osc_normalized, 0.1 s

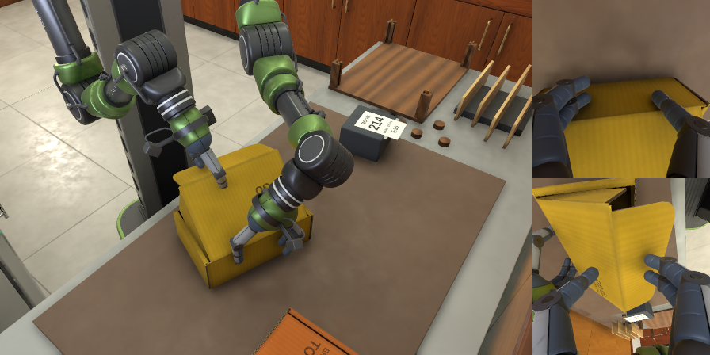R 512 -57 192, 0 28 -96, -100 -2 0, 58, tips 0 -38 145, 12 37 147, -12 37 147. L 649 -26 76, -10 -13 -99, -10 -99 14, 79, tips 0 49 146, 12 -47 147, -12 -47 147. Base. Camera 1080 -267 733, -63 36 -68, 50 87 0

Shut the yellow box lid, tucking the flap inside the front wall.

[-0.016, 0.003, -0.031, -0.040, -0.055, -0.007, 0.06, 0.000, 0.000, 0.000, 0.000, 0.007, 0.000, 0.000, 0.000, 0.000, 0.000, 0.000, 0.000, 0.000, 0.000, 0.000, -0.26, 0.000, 0.000, 0.000, 0.000, 0.000, 0.000, 0.000, 0.000, 0.000, 0.000, 0.000, 0.000]
